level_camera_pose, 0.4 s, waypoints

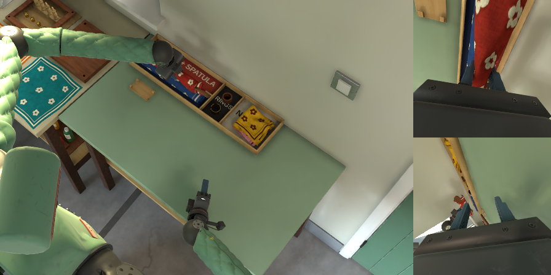R -6 1733 713, 12 42 90, -23 89 -39, 56. L -110 1691 1185, 22 94 26, 60 -34 72, 30. Base. Camera 1809, 0 88 47, 100 0 0
R498933428512542590477589461056 L473923546522594526560466572030 B500500500

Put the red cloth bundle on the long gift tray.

R498933428512542590476589461056 L475924558524593528559463571027
